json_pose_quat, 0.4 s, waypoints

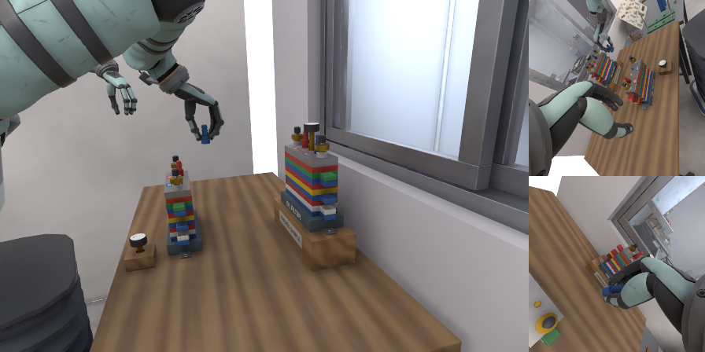R 477 -10 1076, 1 0 -100, 99 -10 1, 12, tips 13 26 105, 20 52 105, 5 51 105. L 372 340 1119, 0 0 -100, -50 87 0, 34, tips 13 -16 104, 20 -62 105, 5 -63 105. Base. Camera 222 -668 1180, 50 82 -28, 85 -53 -5
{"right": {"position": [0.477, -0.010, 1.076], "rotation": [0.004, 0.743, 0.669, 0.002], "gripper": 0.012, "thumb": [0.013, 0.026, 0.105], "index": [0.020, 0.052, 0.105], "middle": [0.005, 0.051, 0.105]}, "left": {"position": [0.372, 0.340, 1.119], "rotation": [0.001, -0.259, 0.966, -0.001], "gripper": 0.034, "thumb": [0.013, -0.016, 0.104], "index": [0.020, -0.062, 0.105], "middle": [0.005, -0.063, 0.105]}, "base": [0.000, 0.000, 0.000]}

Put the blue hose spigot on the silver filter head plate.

{"right": {"position": [0.436, 0.057, 1.011], "rotation": [0.002, 0.799, 0.602, 0.002], "gripper": 0.000, "thumb": [0.013, 0.037, 0.102], "index": [0.019, 0.048, 0.104], "middle": [0.005, 0.046, 0.103]}, "left": {"position": [0.372, 0.339, 1.120], "rotation": [0.001, -0.258, 0.966, 0.002], "gripper": 0.035, "thumb": [0.012, -0.015, 0.104], "index": [0.020, -0.063, 0.105]}}
